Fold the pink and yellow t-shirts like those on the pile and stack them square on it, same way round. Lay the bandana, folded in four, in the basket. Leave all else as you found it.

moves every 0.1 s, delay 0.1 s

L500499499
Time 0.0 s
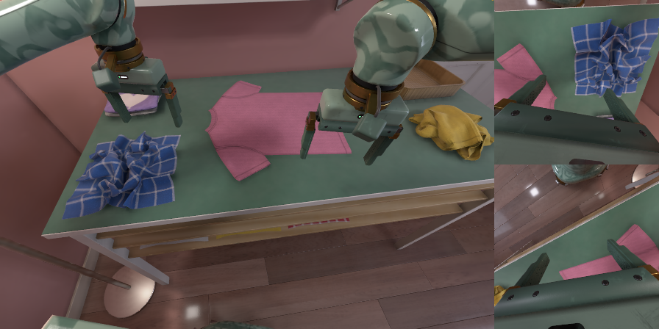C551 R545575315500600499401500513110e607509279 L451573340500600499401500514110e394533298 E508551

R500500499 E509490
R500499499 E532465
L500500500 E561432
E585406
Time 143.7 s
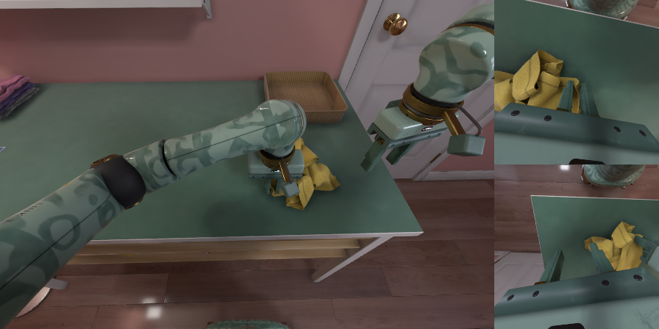C551 R570582315500600500404500472050e624508270 L519611317505600500400505503011e448571298 E500552

hold
L500500500500499500494
L500500500500499500494
L500500500500500500500
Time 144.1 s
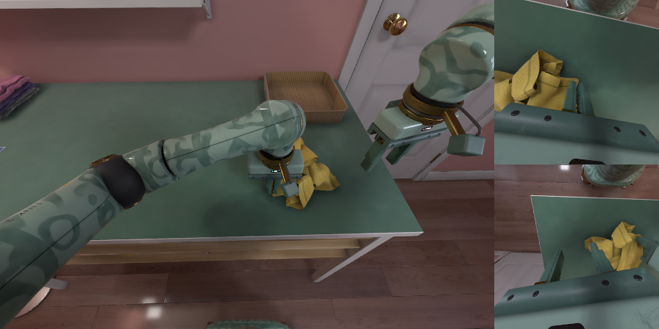C551 R570582315500600500404500472050e624508270 L519611317505600500400505503004e448571298 E500552

hold
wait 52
L500492501
L499483502
L498473505
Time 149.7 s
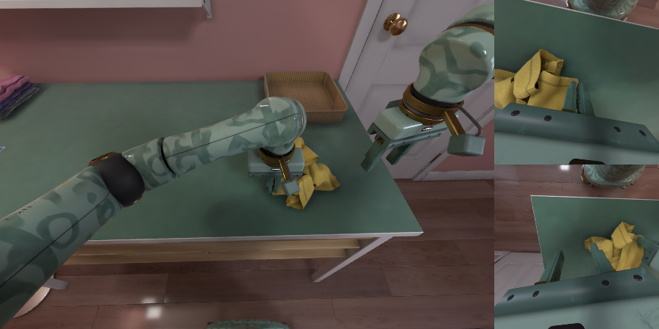C551 R570582315500600500404500472050e624508270 L519607317505600500400505503004e448569299 E500552

L498466507
L497463508e499474510
L496463508e498475508
L495463508500500499500e497473508
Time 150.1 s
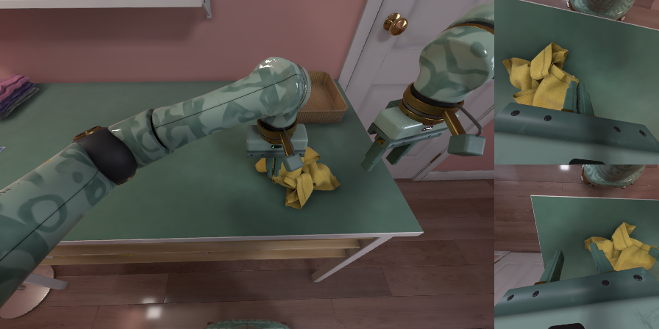C551 R570581315500600500404500472050e624508270 L517590321505600500400505503004e447557304 E500552

L495463509e496473506
L494463510501500498500
L493464511501500496500
L491465511501500496500
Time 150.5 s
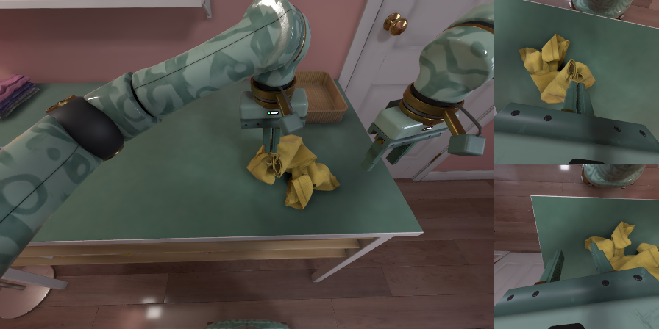C551 R570581315500600500404500472050e624508270 L515577325509600501400509503004e444546306 E500552

L489466512501500497500
L488466512502500497500e491482501
L487466511502500496500
L487466510501500496500
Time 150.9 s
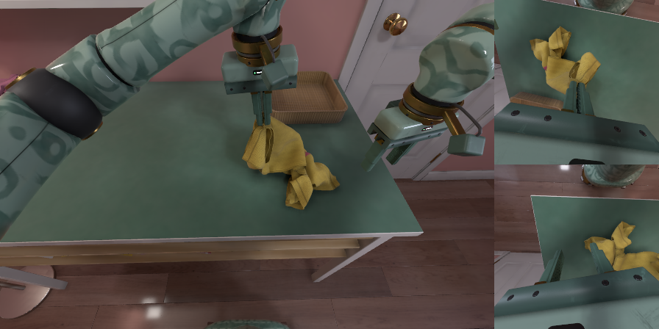C551 R570582315500600500404500472050e624508270 L510562331514599503401514503004e440538307 E500552

L486466509501500496500
L486466508502500495500
L485466507502499494500e487487498
L485466505502499493500e487490498
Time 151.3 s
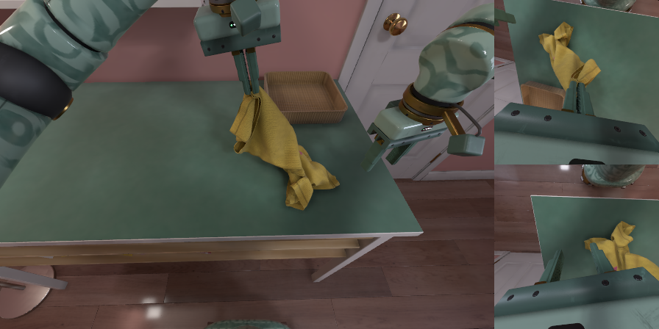C551 R570582315500600500404500472050e624508270 L504548335522598506402521503004e435530306 E500552

L484467505502499492500
L482467504502500492500
L482468503501500492500
L484474501501499493500
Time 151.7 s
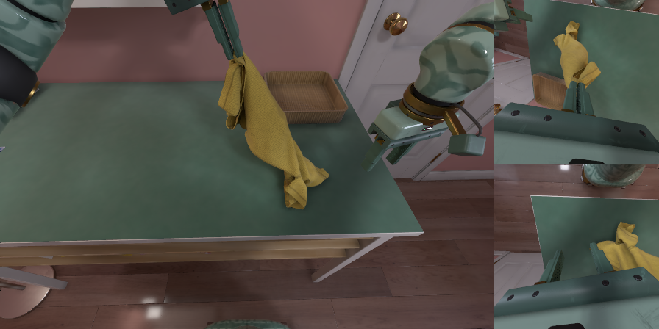C551 R570581315500600500404500472050e624508270 L497533337533594508406533503004e427525304 E500552

L488482500501499495500
R500500500 L494491500501500497500
hold
hold
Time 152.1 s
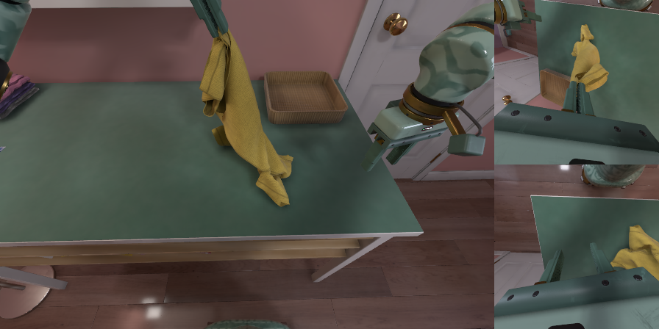C551 R570581315500600500404500472050e624508270 L494529337538592509407538503004e424524304 E500552

hold
L500499499 E500498
E500484
E500461
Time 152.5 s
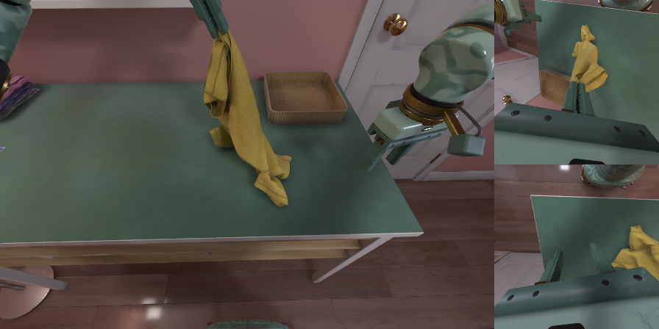C550 R570582314500600500404500472050e624509270 L494529336538592509407538503004e424524303 E500550

E500441
E500438
E500456
hold
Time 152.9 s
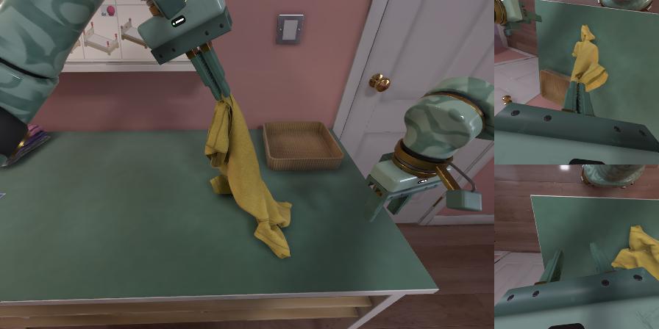C536 R570587312500600500404500472050e624513267 L494534334538592509407538503004e424529300 E500537

hold
hold
hold
hold
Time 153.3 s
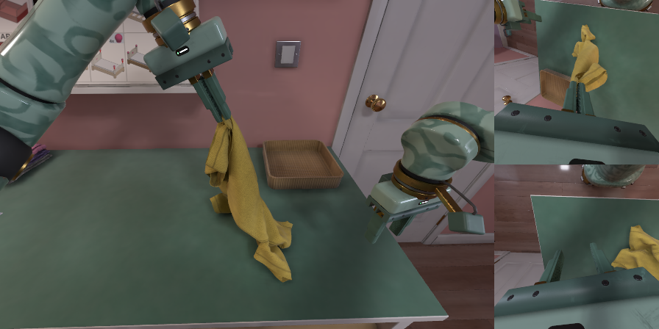C535 R570587312500600500404500472050e624514267 L494534333538592509407538503004e424529300 E500536

hold
hold
R495495500503499501500 L498500502
R488489501507498503503 L496500505e502505501
R480484502510498504500 L493501508501500500500
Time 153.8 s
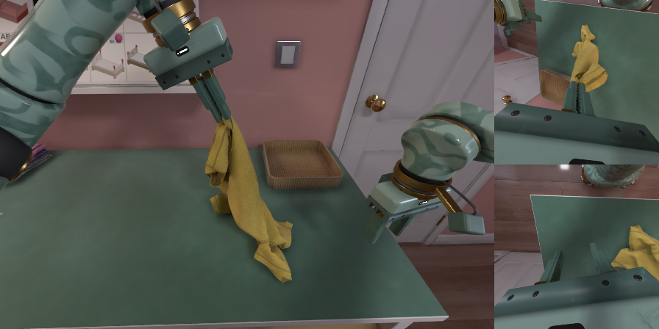C535 R568586312499600503404500471050e624513266 L493535334538592509407537503004e424530300 E500536

R473480503512497504500 L492501510
R469479504513497505500 L492502512501499500500
R468480505514497505504 L492502512
R467481506514497505500 L492501511502499500500
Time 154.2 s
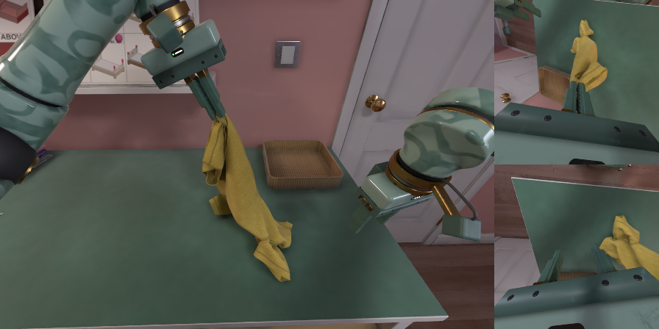C535 R557578314492598520406499467058e622511267 L490536339538592510407538502004e425532300 E500536

R465481506513497505500 L492501511
R464482506513497505500 L492501511
R464484506513497505500 L493501510501500500500
R465486507512497506500 L493501510e499499500
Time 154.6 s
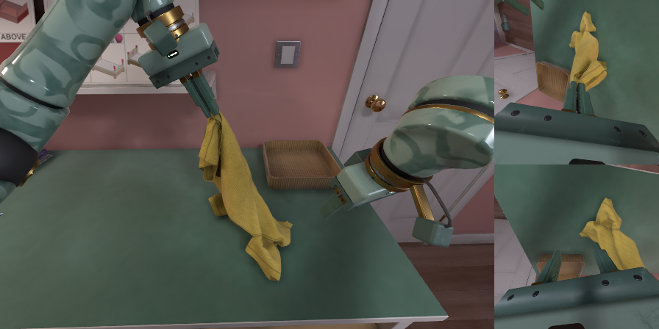C535 R542570316485591539407500463057e616507272 L487536344538592512407538503004e424532300 E500536

R464486507511496506503 L493501510501499500500e497498499
R464487508511496506500 L494500509
R463487509510497505500 L494500508
R464488510510497505500 L495500508502500500500
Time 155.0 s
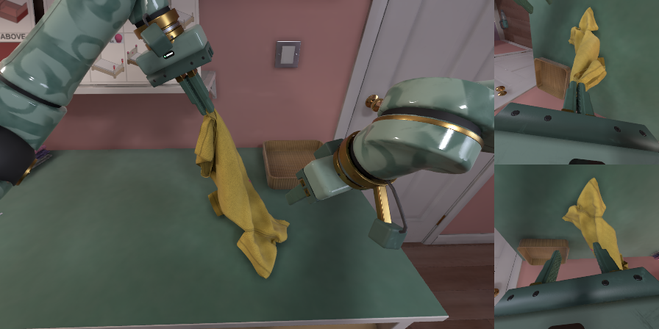C535 R526565320476582552409499458060e607504278 L484537348537592513407537502004e424532300 E500536

R464489511510497505500 L495500508
R464490511509497505500 L495500507
R464490511509497505500 L495500507501499500500
R464491512509497505500 L495501507
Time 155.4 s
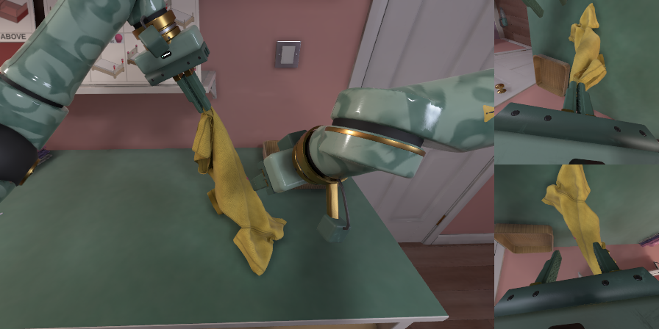C535 R510560325468573561411499455060e596502284 L481537352537592514407537503004e424532300 E500536

R464491512509497505500 L496501506
R465492512509497504500 L496500506501500500500
R466492512508497504500 L496499506
R472494510506498503500 L497500505501499499500
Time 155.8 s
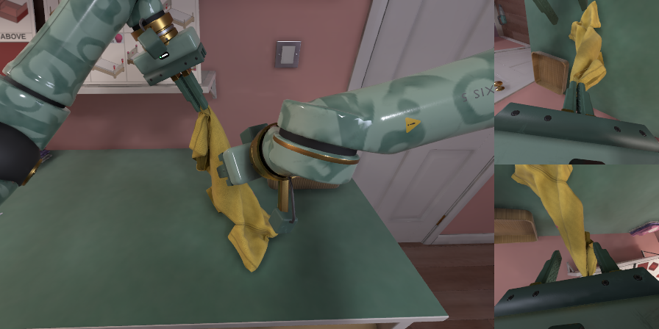C535 R495557330461562568413500451060e584503290 L480538355537592515407537503004e425532301 E500536

R481496507505499502500 L498500503
R490497503 L499500501501500500500
R497499501
hold
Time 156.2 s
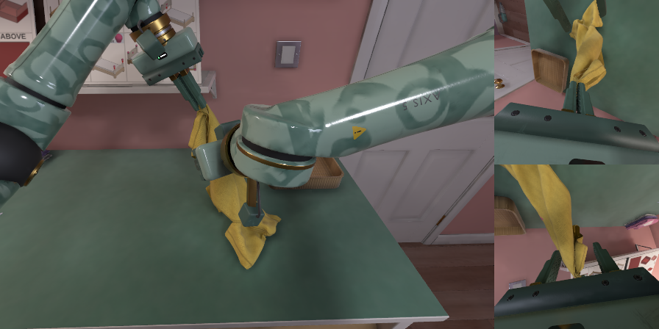C535 R487555332459557571414500449060e580503291 L479538356538591517407538503004e425533301 E500536

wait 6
R500499499
hold
hold
L500499499500497500500
R500499499500501500496 L500499499500493500500
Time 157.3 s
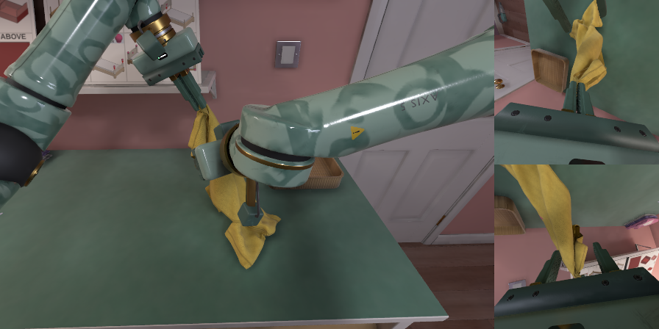C535 R487555332458557571414500449060e580503291 L479538356537591517407538501004e425533301 E500536

R500499499500502500500 L500498499500489500500
R500499499500503500497 L500498499500486500500
R499499499499503500500 L500499499500484500500
R499499499499503500500 L500499499500484500500
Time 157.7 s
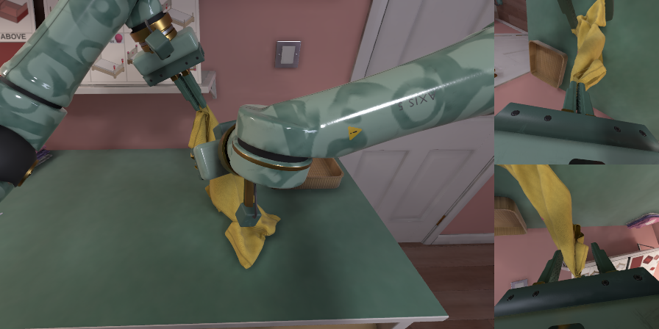C535 R487555332461558572412500452054e578502291 L479538356534591523408537486004e423532300 E500536

R499499499499503500500 L500499499500484499500e498499500
R500499500500503500495 L500499500500484499500
R500498500500503499500 L500499500500484500500
R500498499499503499500 L500498499500484500500
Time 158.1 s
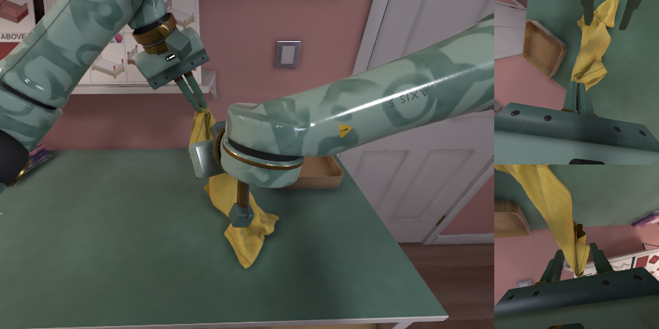C535 R487555333464558573410500456049e576501291 L479538356528591530415538464004e422531300 E500536

R499499499499503500500 L500499498500484500500
R499499499499503500496 L500499499500484500500
R500499499499503500500 L500499500500484500500
R500499499500503500500 L500499500500484500500
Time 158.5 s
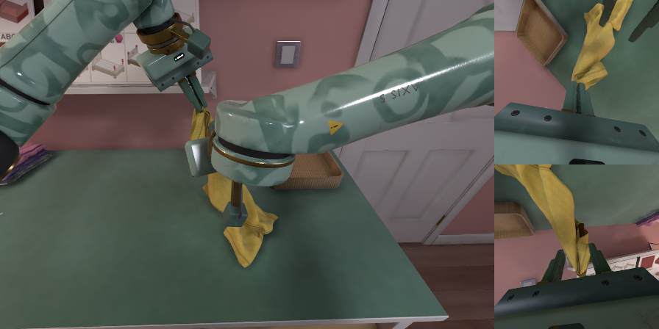C535 R487555332468560573408499460045e574500291 L479538356519591536426537444004e421527299 E500536

R499499499500503500500 L500499499501484500500
R499499500500503500500 L500499499501484500500
R499498500500504500500 L500499500500484500500e506492500
R500498500500504499497 L500499500500484500500
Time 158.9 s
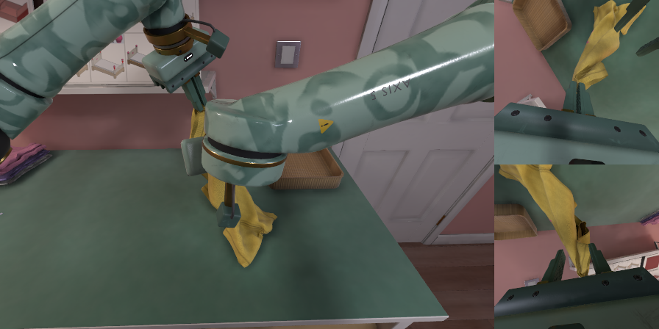C535 R487555333471560575406499465045e571499291 L479538357510591540441538428004e423524298 E500536

R499499499499503499500 L500499499500484500500
R499499499499503500500 L500499499500484500500e504483496
R499499500500503500500 L500499499500484500500e504477494
R499499500500503500500e496499500 L501499499500484500500e506475492
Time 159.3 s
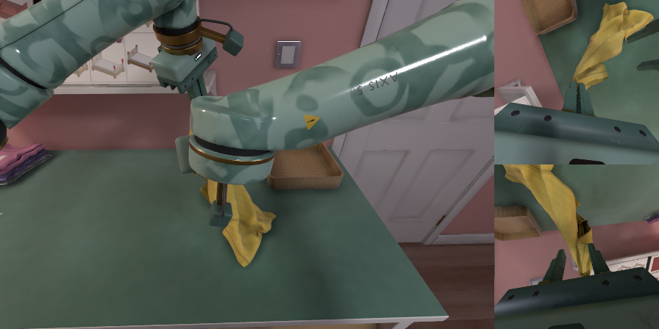C535 R486554333476561576405500470042e568498290 L479538357500591541460537416004e425517297 E500536

R499499499500503500500e495498498 L502499498500484500500e507467489
R500499499499503500500 L501499499500484500500e510459482
R500497500500502500500 L500497499500487500500e511462481
R499498499500502500500 L499498498500491500500e511473486
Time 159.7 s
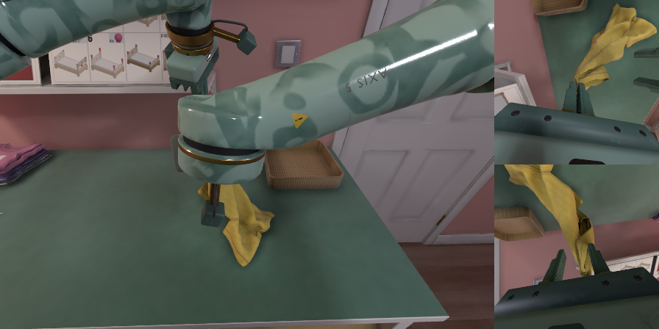C535 R486554333479561576404500474042e566497289 L479538356490591539481537409004e429501290 E500536

L499499499500495500500
hold
hold
hold
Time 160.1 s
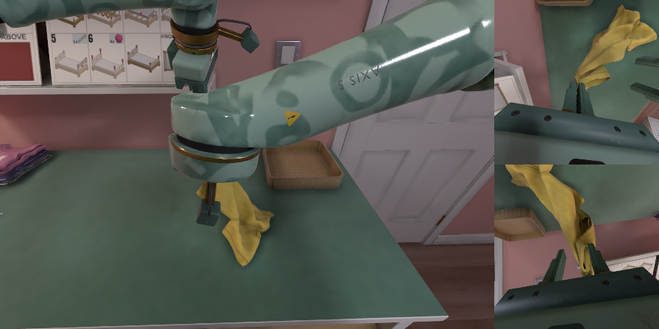C535 R486554333480561576403500475042e565497289 L479538356487591539487537408004e431498289 E500536

hold
hold
hold
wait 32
R498499502500501500500
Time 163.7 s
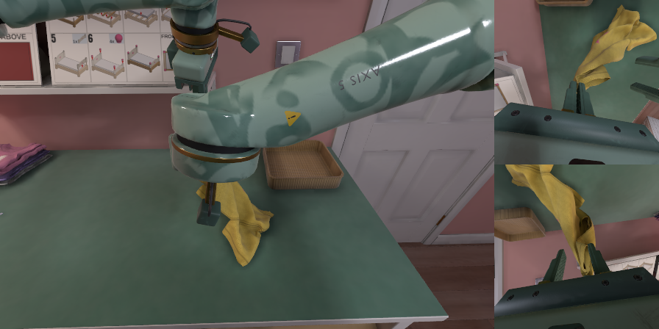C535 R486554333480561576403500475042e565497289 L479538356487591539487537408004e431498289 E500536

R495500504500502500500
R491500507500504500500
R489500510500506500500
R490501513500507500500
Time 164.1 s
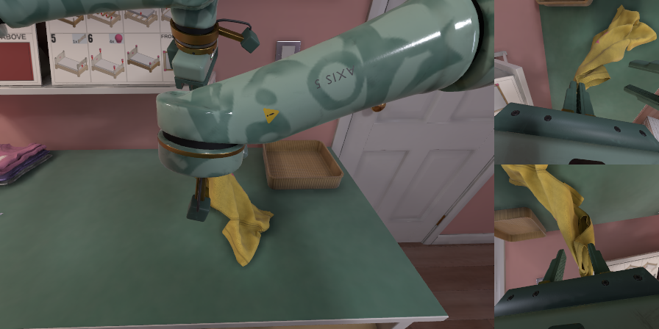C535 R482554336485562577402500481042e560498290 L479538356487591539487537408004e431498289 E500536

R492503514500506500500
R495505514501504500500
R497507514
R498508513
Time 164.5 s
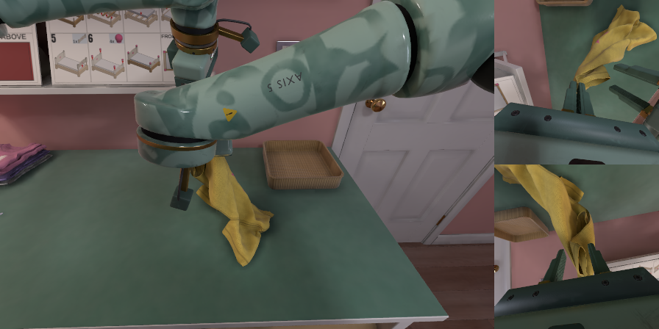C535 R480556343490561578401500487042e554500291 L479538356487591539487537408004e431498289 E500536

R498510512
R499509509
R500506506
R500503503
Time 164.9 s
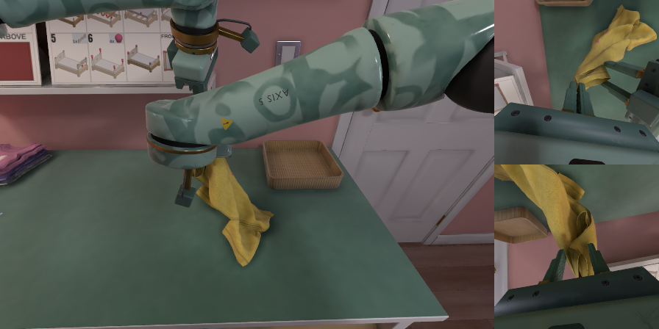C535 R479560347490561579401500487042e553504293 L479538356487591539487537408004e431498289 E500536

hold
hold
hold
R500499499500500500474
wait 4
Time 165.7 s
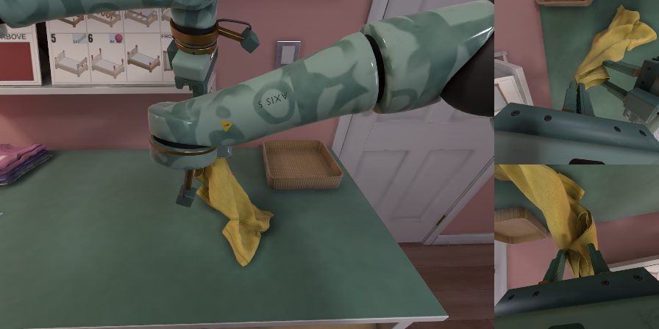C535 R479560347489561578401500487042e553504293 L479538356487591539487537408004e431498289 E500536

hold
hold
hold
hold
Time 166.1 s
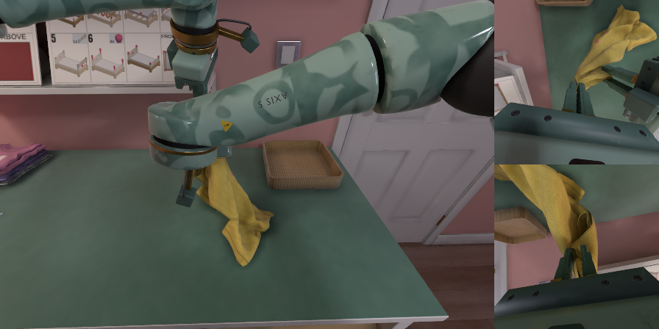C535 R479560347489561578401500487016e553504293 L479538356487591539487537408004e431498289 E500536

hold
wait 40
R500500499500500500492
R500500499500500500492
R500499499500500500495
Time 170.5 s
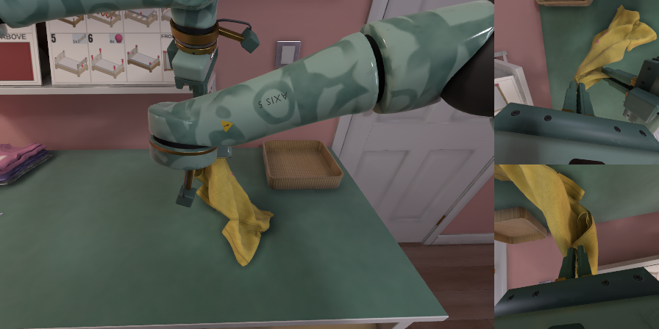C535 R479561347489561578401500487006e553504293 L479538356487591539487537408004e431498289 E500536

hold
hold
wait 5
L500499499500499500540
L500499499500499500540
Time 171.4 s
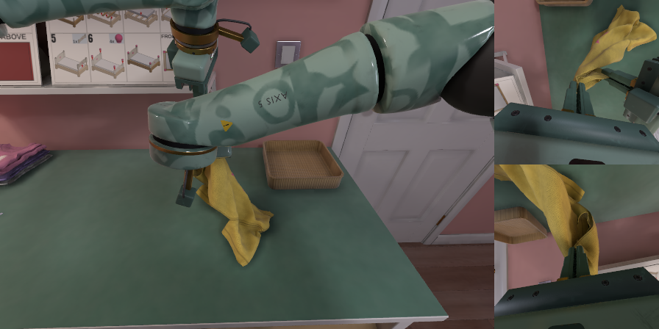C535 R479560347489561578401500487002e553504293 L479538356487591539487537408004e431498289 E500536

L500499499501500500536
hold
hold
hold
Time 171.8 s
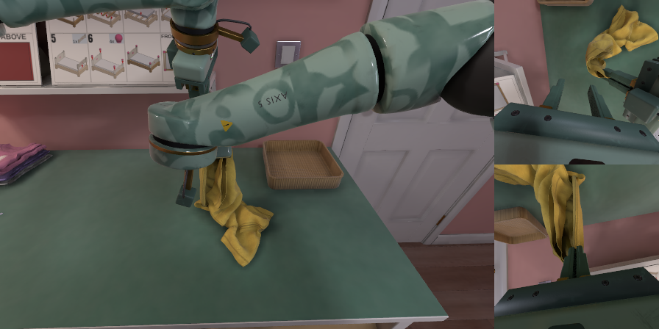C535 R479560347489561578401500487002e553504293 L479538356487591539487538408045e431498289 E500536

hold
hold
hold
hold
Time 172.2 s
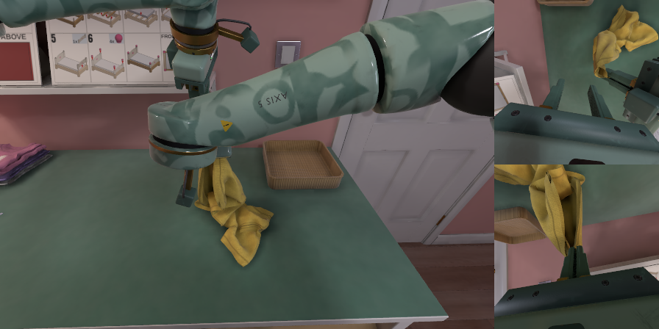C535 R479560347489561578401500487002e553504293 L479538356487591539487538408045e431498289 E500536

hold
hold
hold
hold
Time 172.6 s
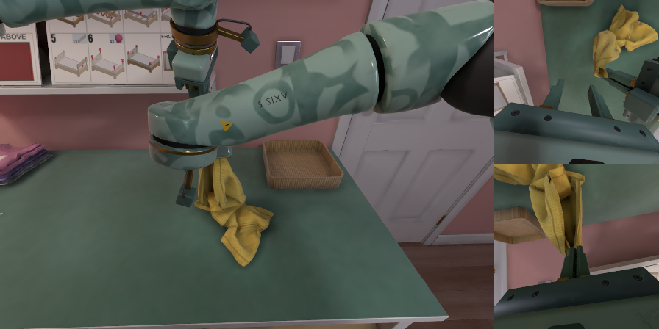C535 R479560347489561578401500487002e553504293 L479538356487591539487538408045e431498289 E500536

hold
hold
R502499498 L498492499500503500500
R504497497500499500500 L495484499500507500503
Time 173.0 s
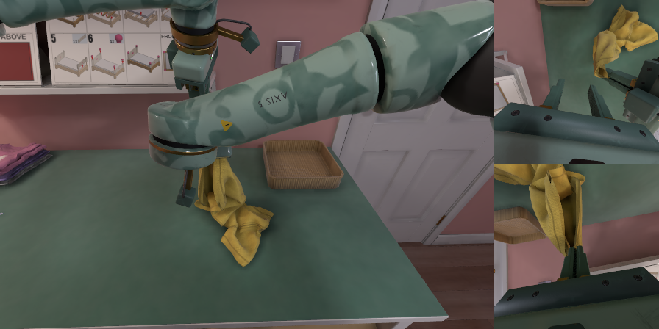C535 R479560347489561578401500487002e553504293 L479537356487591539487538408045e430498289 E500536

R509493496500498500500 L488478496500511500500
R514489495500497500500 L482477494500514500500
R518486496500497500500 L478482493500516500500
R519484498500497500500 L478490492499516501500
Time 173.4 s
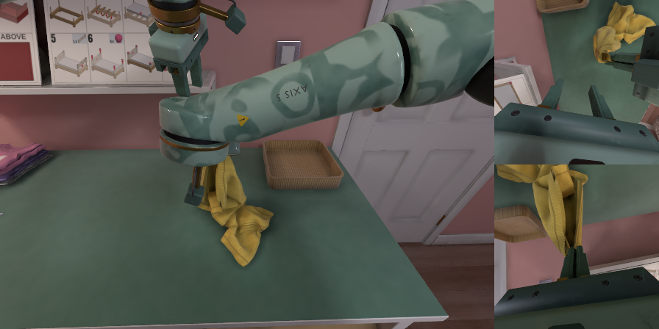C535 R484557346487561578401500483002e561501292 L473529355495591541471538412048e421498286 E500536

R517485500500497500500 L480498492499516503500
R514485501501498500500 L483501492499515505503
R514484501501498500500 L482503492499515506500
R516482501501498500500 L481504490498515505500
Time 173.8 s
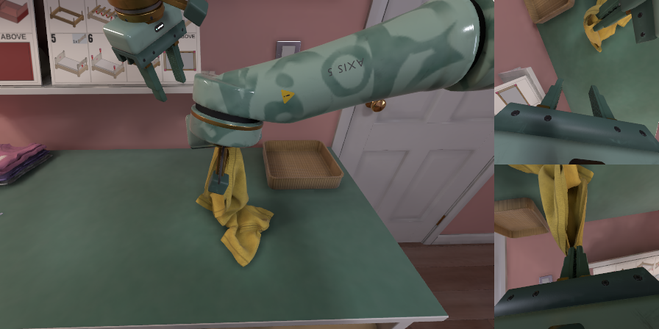C535 R491551346483560578402500479002e570498290 L465528352500591540449535421051e411501284 E500536

R518480501502497500500 L480505489498515505500
R519478501502497501500 L479506488498515505500
R519478501501498501500 L479507487499515505500
R518477501501498500500 L480507487499515505500
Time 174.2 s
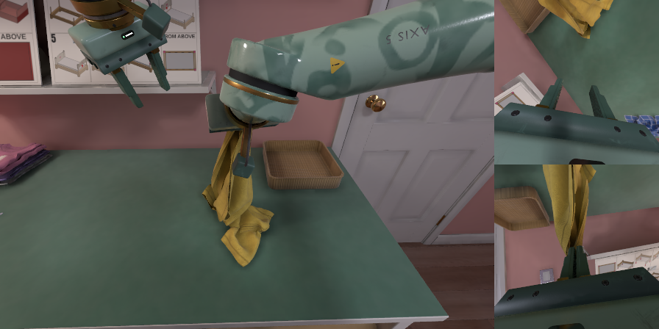C535 R499541347479558578403499475003e580496286 L455531346502592538428528437051e401505281 E500536

R517477501502497500500 L481508487498515506500
R517477501 L484508486498515506500
R515478501501498500500 L488508487498515505500
R512479501502497500500 L489508487499515505500
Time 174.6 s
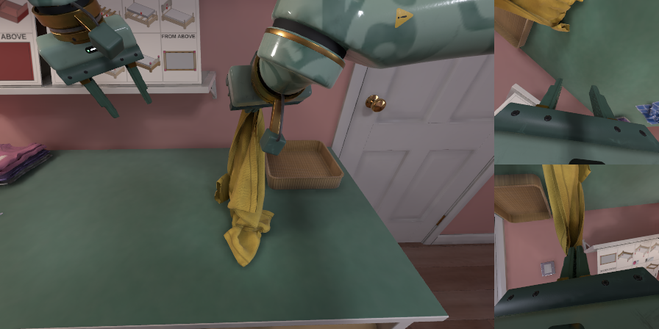C535 R506533347477557579404500472003e588494282 L448534341503593536415521453051e394509277 E500536

R509482501 L492509489501515505500
R508484501502499501500 L496508490503515504500
R507485501502498501500 L497509491505515503500
R507486500502498501500 L497510491506515503500
